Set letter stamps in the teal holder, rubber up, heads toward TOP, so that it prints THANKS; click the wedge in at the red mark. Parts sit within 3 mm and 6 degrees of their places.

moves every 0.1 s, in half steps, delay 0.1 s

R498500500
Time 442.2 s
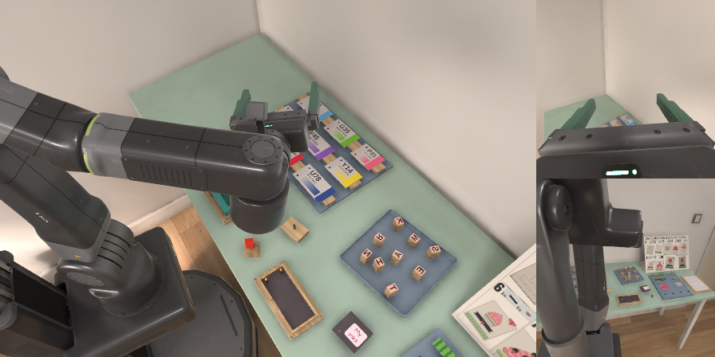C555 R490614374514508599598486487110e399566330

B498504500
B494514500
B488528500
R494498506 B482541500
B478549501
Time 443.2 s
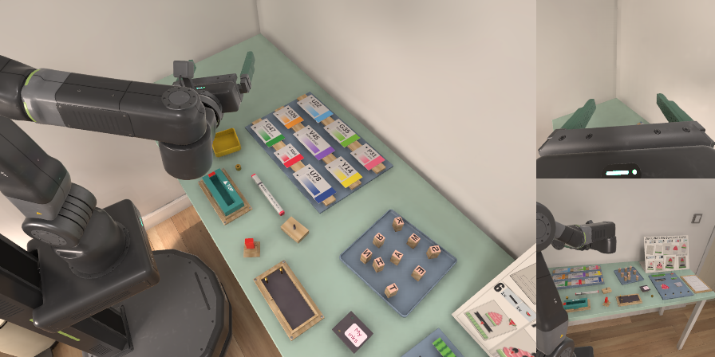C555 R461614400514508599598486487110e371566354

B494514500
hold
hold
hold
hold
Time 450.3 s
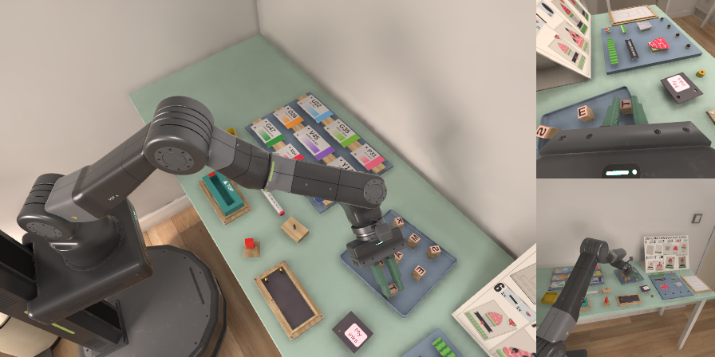C555 R542708315530562427408500461020e447616354

hold
R498498500500500500493
R498498500500500500504
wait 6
R498480502
R496460502
R494440502500500496500
R487432509500500494500
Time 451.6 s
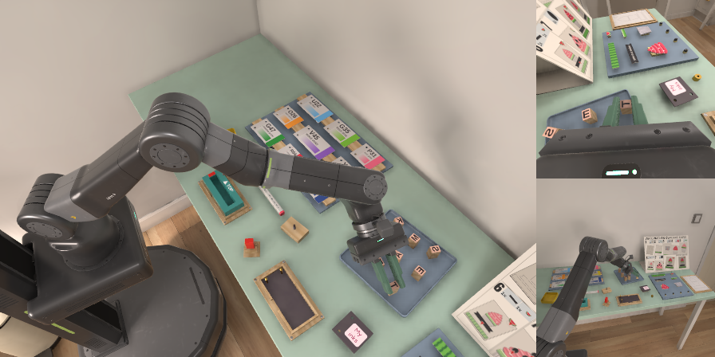C555 R542703315530562427408500461019e446614354

R460440531502502496500
R429458555504506500500
R410478568504506502500
R403492573504506504500
R401498573504508504500
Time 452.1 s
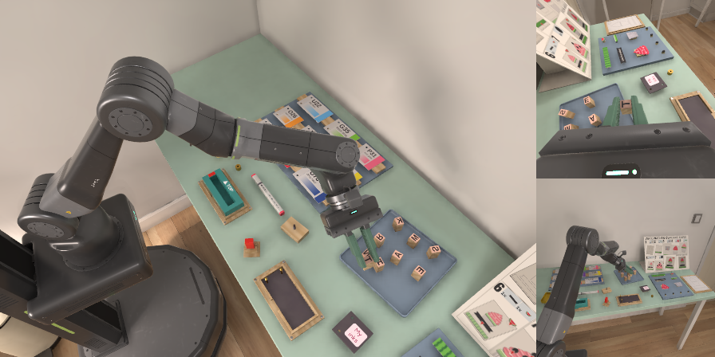C555 R526692326530563428407503464019e435599359

R401498573504508504500
R399498575
R399498575502504502500
R401500575
R401500573
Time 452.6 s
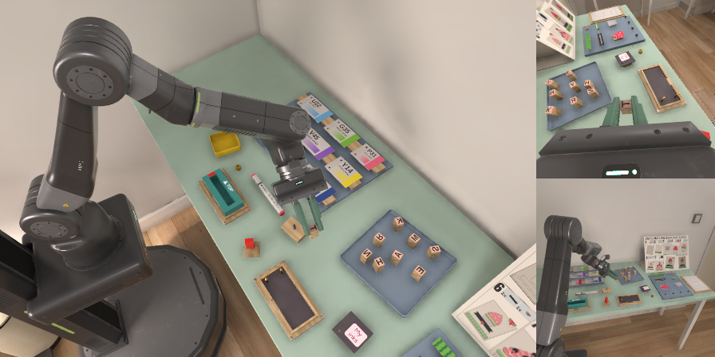C555 R499691346526565429405502468019e421587369

R401500573500498500500
R401498573
R401498575500496500500
R403500575498494500500
R403500573498490498500
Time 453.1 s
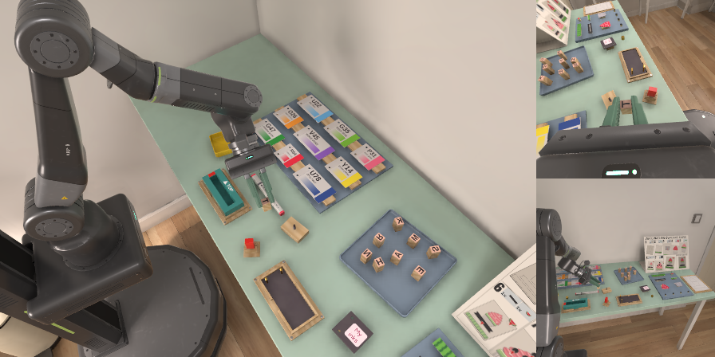C555 R473691365528565429406502465019e407580378

R403500573498488498500
R402500571498486498500
R408504566496482500500
R429510551496482502500
R450516535496486504500
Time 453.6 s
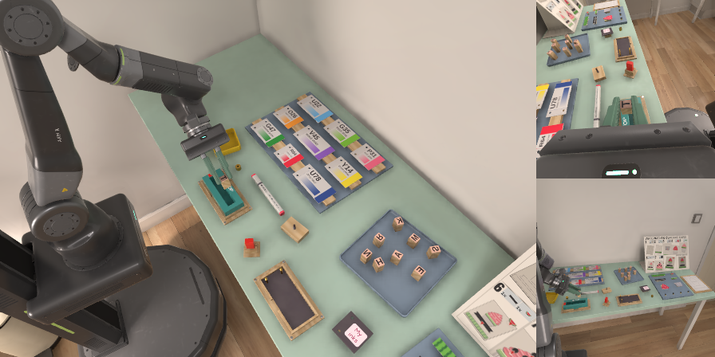C555 R448692384539562432412503452019e392575386

R475512518496492504500
hold
hold
hold
hold
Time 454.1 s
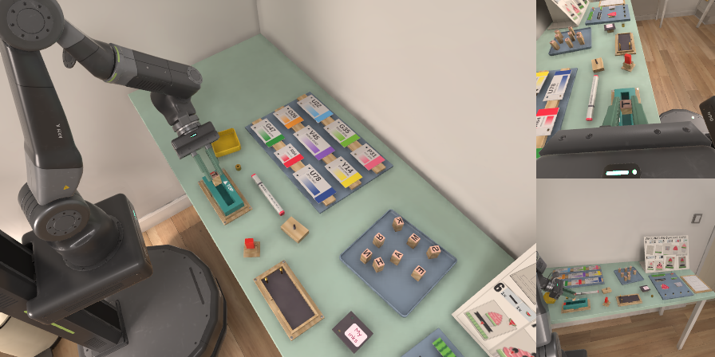C555 R443693387541561433415500448019e390575390

hold
hold
R500500500
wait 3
R509502481
R522504464
R531504452
R529504452
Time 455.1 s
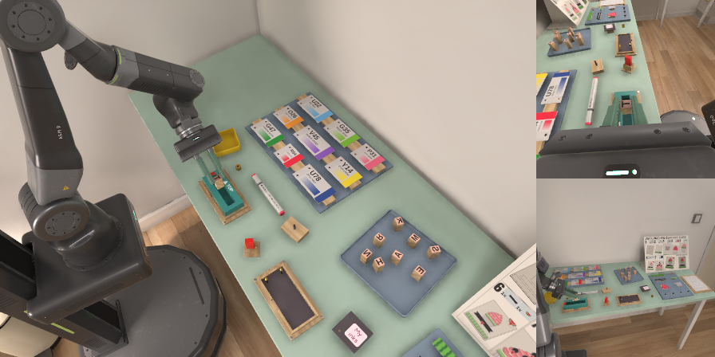C555 R446694384541561432415500448019e392576389

R518508469
R505514490
R500522500
R500528500
R500528498
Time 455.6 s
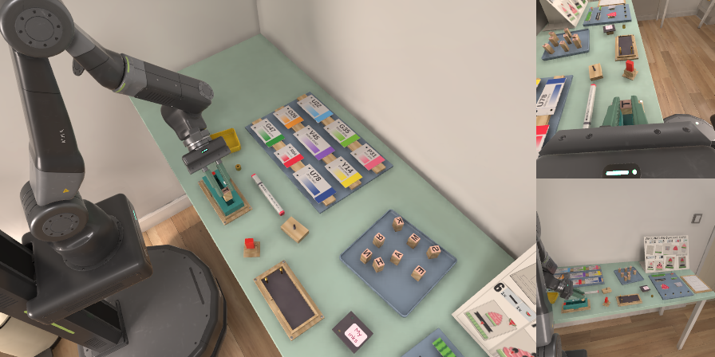C555 R450698377541561433415500448019e396577387

R498524498
R498522498502500500500
R500518498
R500512498
R500504498
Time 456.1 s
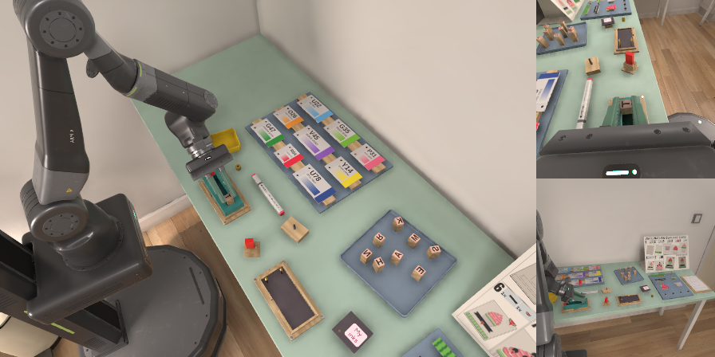C555 R451704377541562433415500448019e402581391

hold
hold
hold
R498500498500500500511
hold
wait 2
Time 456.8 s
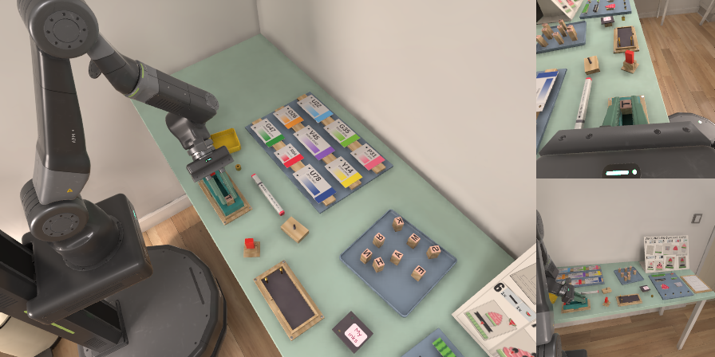C555 R451705377541562433415500448027e403581391

R498490500
R500472500
R515458491502502496500
R544452475507506491500
R572460463510506493500
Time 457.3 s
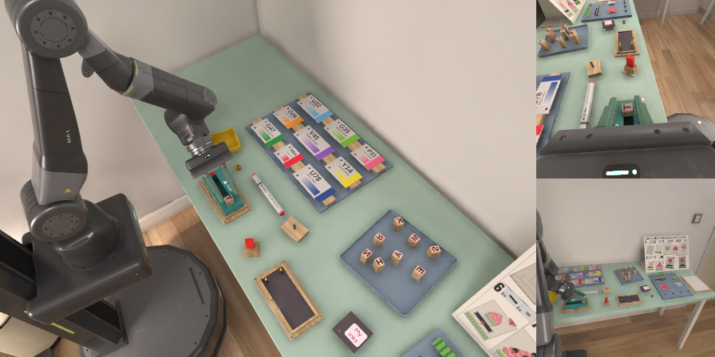C555 R452700376541562433414501448030e399578388

R591478454508502497500
R603494451504500502500
R607500449502498504500
R605500449502494502500
R603500449500490500500
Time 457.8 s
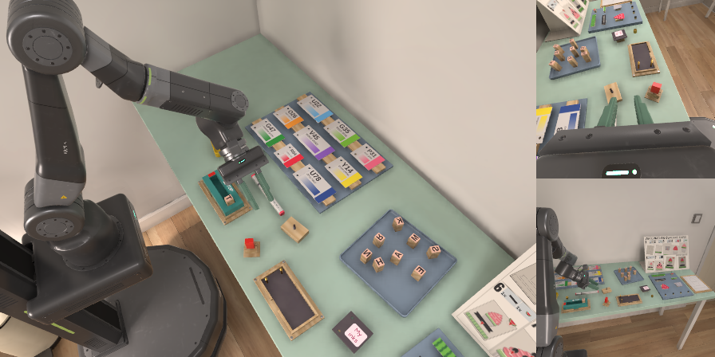C555 R477695365540565436413505451030e405579377

R605498449498488500500
R607498449498488500500
R605500449496486500500
R603500451496484498500
R601502451494484498500
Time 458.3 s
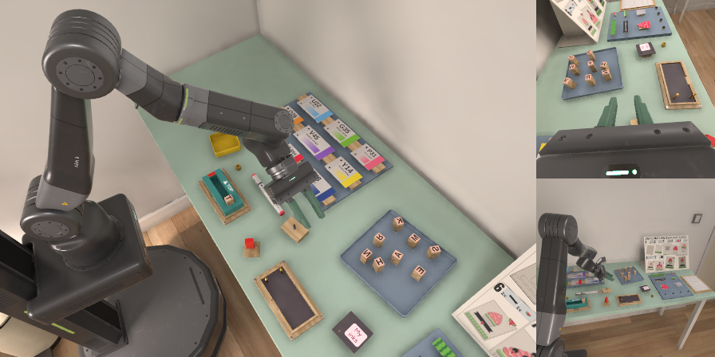C555 R506695351545565439418503442030e419586370

R597510449494486500500
R579518455494490500500
R552524466
R525520482
R508510493
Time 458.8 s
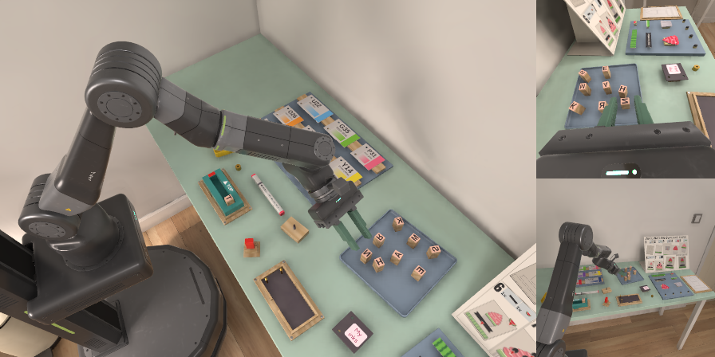C555 R529699339551563441424500435030e431596363

hold
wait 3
R498498502
hold
R498496502
hold
